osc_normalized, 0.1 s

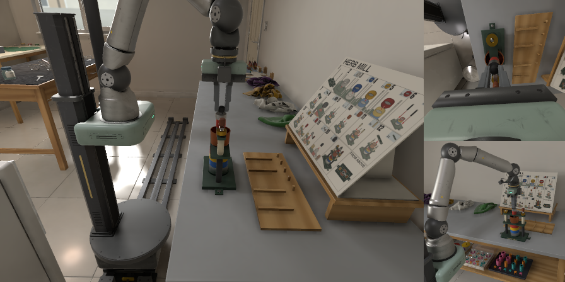R 435 -284 1026, 0 0 -100, 100 0 0, 17. Base. Camera 398 -891 1240, 2 88 -47, 100 -1 3

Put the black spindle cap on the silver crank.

[-0.001, 0.002, -0.008, 0.000, 0.000, 0.000, 1.00, 0.000, 0.000, 0.000]
